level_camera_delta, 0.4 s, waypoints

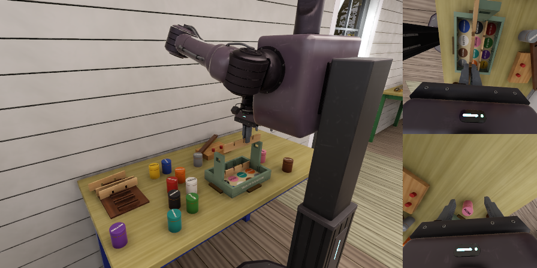R 341 422 1146, 0 100 0, 100 0 -9, 68. L 190 372 877, -1 100 0, -60 -1 80, 5. Base. Camera 575, 0 37 93, 100 0 0

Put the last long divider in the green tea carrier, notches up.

R500500500 L511610497500500499495 B500500500
